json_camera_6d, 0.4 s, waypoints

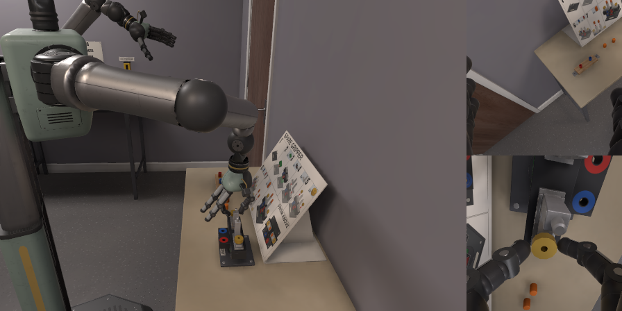R 4 173 963, -7 91 41, -94 8 -34, 25, tips 0 -22 143, 23 93 137, 0 20 146, -23 95 136. L -300 -445 1283, 78 62 6, -48 66 -58, 126, tips 0 76 145, 23 -74 147, 0 -74 147, -23 -74 147. Camera 657, 3 -91 -41
{"right": {"position": [0.004, 0.173, 0.963], "rotation": [0.345, 0.405, -0.847, -0.936, 0.078, -0.344], "gripper": 0.025, "thumb": [0.000, -0.022, 0.143], "index": [0.023, 0.093, 0.137], "middle": [0.000, 0.020, 0.146], "ring": [-0.023, 0.095, 0.136]}, "left": {"position": [-0.300, -0.445, 1.283], "rotation": [0.397, -0.424, -0.814, -0.483, 0.657, -0.579], "gripper": 0.126, "thumb": [0.000, 0.076, 0.145], "index": [0.023, -0.074, 0.147], "middle": [0.000, -0.074, 0.147], "ring": [-0.023, -0.074, 0.147]}}

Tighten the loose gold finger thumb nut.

{"right": {"position": [0.004, 0.173, 0.962], "rotation": [0.845, 0.244, -0.475, -0.532, 0.298, -0.793], "gripper": 0.019, "thumb": [0.000, -0.020, 0.144], "index": [0.023, 0.103, 0.129], "middle": [0.000, 0.016, 0.146], "ring": [-0.023, 0.103, 0.129]}, "left": {"position": [-0.301, -0.445, 1.283], "rotation": [0.397, -0.425, -0.813, -0.483, 0.657, -0.579], "gripper": 0.126, "thumb": [0.000, 0.076, 0.145], "index": [0.023, -0.074, 0.147], "middle": [0.000, -0.074, 0.147], "ring": [-0.023, -0.074, 0.147]}}
